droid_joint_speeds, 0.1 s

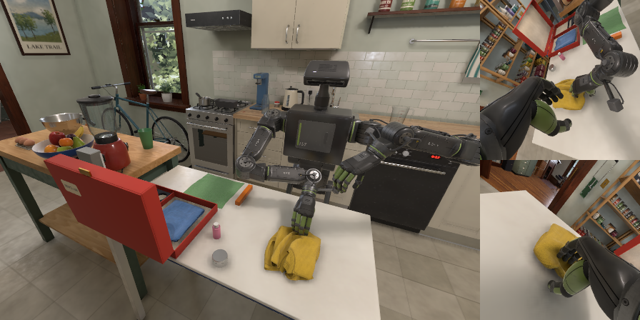R joints 63 10 -99 114 8 -101 101, 409 50 826, 27 1 -96, 96 0 27, 52, tips 15 13 124, 21 79 126, 4 80 125, -12 80 122, -28 82 109. L joints 99 65 -79 125 104 -66 0, 378 156 1052, 0 0 -100, -47 89 0, 46, tips 15 -16 124, 21 -77 125, 4 -78 125, -13 -78 122, -28 -80 109. Torso joints 392. Base. Camera 1110 73 1469, -81 -37 -45, -41 91 1

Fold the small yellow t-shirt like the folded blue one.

[-0.01, 0.02, 0.06, 0.00, 0.10, 0.02, -0.04, 0.47, 0.000, 0.000, 0.000, 0.000, 0.000, 0.000, 0.000, 0.000, 0.000, 0.000, 0.000, 0.000, 0.000, 0.000, 0.000, 0.00, 0.00, 0.00, 0.00, 0.00, 0.00, 0.00, 0.52, 0.000, 0.000, 0.000, 0.000, 0.000, 0.000, 0.000, 0.000, 0.000, 0.000, 0.000, 0.000, 0.000, 0.000, 0.000, 0.000, 0.000, 0.000, 0.00]
